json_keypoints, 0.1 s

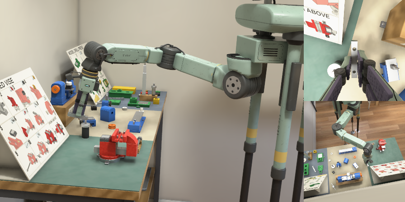R 837 -119 894, 25 -6 -97, 2 -100 6, 11. Base. Camera 836 1540 1355, -17 -96 -24, -99 16 4
{"arm": {"points": [806.8, -111.9, 1009.9, 836.3, -102.9, 892.9, 837.0, -134.2, 894.8]}, "base": [0.0, 0.0, 0.000]}

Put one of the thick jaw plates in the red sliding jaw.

{"arm": {"points": [775.6, -87.9, 1033.0, 823.3, -86.2, 922.5, 826.5, -105.8, 925.4]}, "base": [0.0, 0.1, 0.000]}
